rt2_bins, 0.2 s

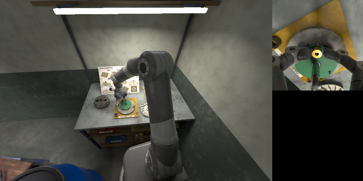R 568 135 68, 0 0 -100, 78 -63 0, 23, tips 0 -24 158, 30 125 157, 0 22 160, -30 125 157. Camera 19 137 752, 69 -18 -70, -25 -97 0

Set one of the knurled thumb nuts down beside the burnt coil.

0 128 128 128 128 128 128 226 128 132 128 128 128 128 128 124 128 128 128 128
